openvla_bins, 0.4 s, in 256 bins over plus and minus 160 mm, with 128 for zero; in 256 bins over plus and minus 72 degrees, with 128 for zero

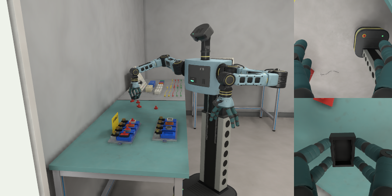R -106 -14 2027, 2 96 26, 72 17 -67, 34, tips 19 -25 130, 19 25 131, -19 25 131, -19 -25 131. L 397 120 1178, 3 97 25, -60 -18 78, 112, tips 19 66 131, 19 -66 131, -19 -66 131, -19 66 131. Base. Camera 621, -3 -97 -25

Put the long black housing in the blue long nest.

160 147 49 128 93 119 43 128 128 128 128 128 128 128 128 128 128 128 128 128 128 128 128 128 128 255 128 128 128 128 128 128 128 128 128 128 128 128 128 128 128
